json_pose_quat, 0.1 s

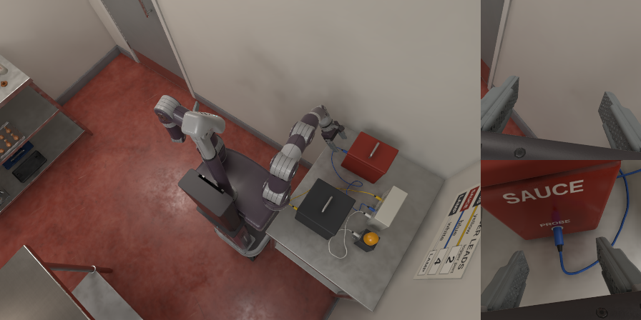R 506 -278 96, 2 -66 -75, -100 -4 1, 80. L 205 489 178, 82 50 -26, 56 -78 28, 94. Base. Camera -250 -379 1451, 26 31 -91, 60 -79 -10
{"right": {"position": [0.506, -0.278, 0.096], "rotation": [0.245, 0.676, -0.648, 0.251], "gripper": 0.080}, "left": {"position": [0.205, 0.489, 0.178], "rotation": [0.077, -0.723, -0.324, -0.605], "gripper": 0.094}, "base": [0.000, 0.000, 0.000]}

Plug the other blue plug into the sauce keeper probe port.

{"right": {"position": [0.484, -0.243, 0.129], "rotation": [0.248, 0.677, -0.647, 0.247], "gripper": 0.094}, "left": {"rotation": [0.077, -0.723, -0.324, -0.606]}, "base": [0.000, 0.000, -0.001]}
